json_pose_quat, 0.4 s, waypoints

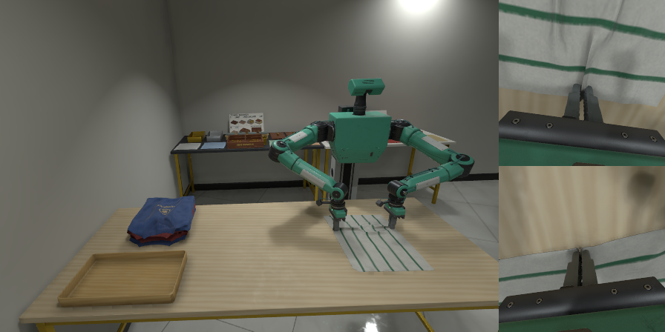R 568 -233 14, 1 0 -100, -100 -7 -1, 3. L 547 53 14, 1 1 -100, -100 -7 -1, 7. Base. Camera 1747 -588 797, -94 -6 -35, -5 100 -3
{"right": {"position": [0.568, -0.233, 0.014], "rotation": [0.003, -0.732, 0.681, -0.001], "gripper": 0.003}, "left": {"position": [0.547, 0.053, 0.014], "rotation": [0.004, -0.733, 0.681, 0.000], "gripper": 0.007}, "base": [0.000, 0.000, 0.000]}

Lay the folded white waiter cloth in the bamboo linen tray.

{"right": {"position": [0.569, -0.234, 0.017], "rotation": [0.003, -0.733, 0.680, 0.001], "gripper": 0.005}, "left": {"position": [0.550, 0.054, 0.018], "rotation": [0.005, -0.733, 0.680, 0.001], "gripper": 0.002}}
